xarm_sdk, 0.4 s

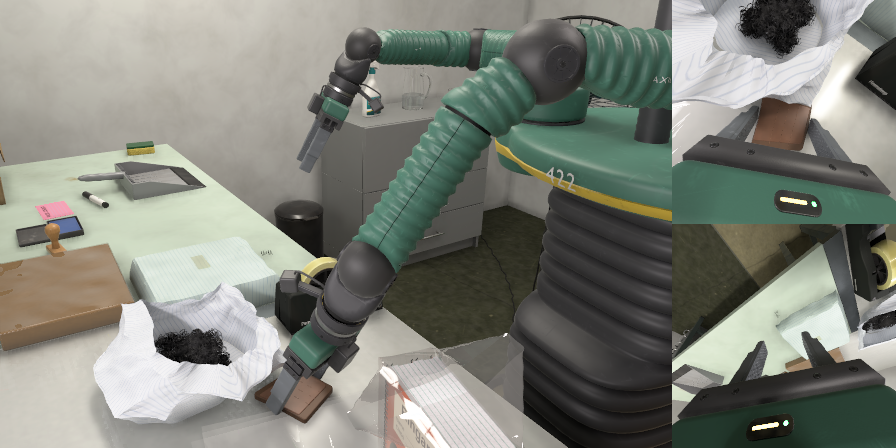R 416 -508 223, 45 -13 -88, 28 96 0, 60. L 611 -63 18, 23 -40 -89, -87 -49 0, 85. Base. Camera 848 614 572, -38 -84 -38, -91 41 -1
right.set_servo_cartesian([416.2, -508.5, 222.8, -179.9, 28.0, 163.6])
right.set_gripper_position(465)
left.set_servo_cartesian([611.3, -63.0, 18.4, 179.9, -27.7, -60.4])
left.set_gripper_position(655)
base.move(0.0, 0.0, 0.0)

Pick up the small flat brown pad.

right.set_servo_cartesian([416.3, -508.7, 222.9, -179.9, 28.0, 163.6])
left.set_servo_cartesian([599.4, -40.2, 41.0, 180.0, -27.7, -60.4])
left.set_gripper_position(581)
base.move(0.0, -0.1, 0.0)
